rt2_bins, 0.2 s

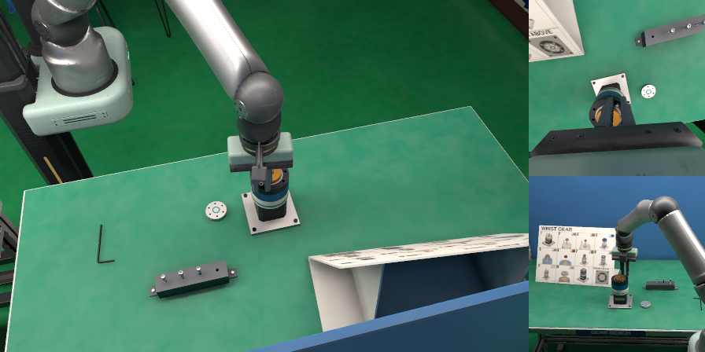R 390 -468 146, 0 0 -100, -99 14 0, 12. Camera 291 -962 827, 13 60 -79, 97 -23 -2

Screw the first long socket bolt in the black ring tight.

0 127 128 128 128 128 86 255
